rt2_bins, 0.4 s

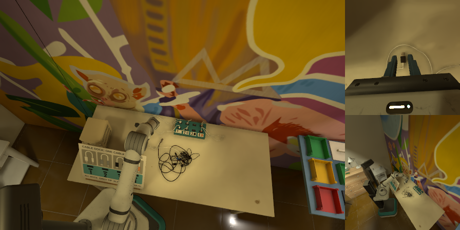R 549 307 798, -24 27 -93, 79 61 -2, 25. Base. Camera 173 -166 2194, 41 26 -87, 62 -78 6

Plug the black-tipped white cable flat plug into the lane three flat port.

0 131 121 118 200 178 138 196 128 128 128
